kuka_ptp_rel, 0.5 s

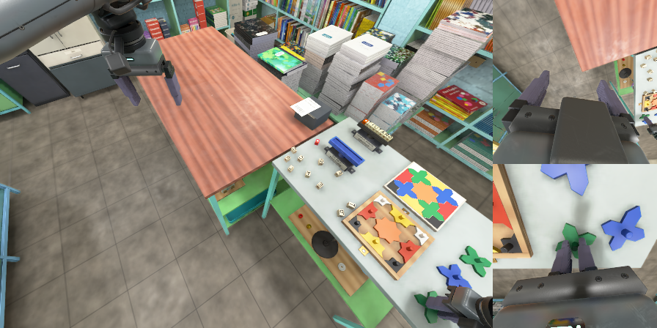R joints 17 133 -66 140 -33 1 -24, 152 -500 823, 0 0 -100, -74 -68 0, 18. L joints 134 4 -146 53 -84 64 119, 604 214 1129, 0 0 -100, 0 -100 0, 94. Torso joints 539. Base. Camera 229 -1 1418, 53 -1 -85, -2 -100 0

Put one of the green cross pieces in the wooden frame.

R: PTP_REL {A1 0.45, A2 1.40, A3 0.64, A4 0.48, A5 -0.38, A6 1.28, A7 0.52}
R: GRIP(0.5)
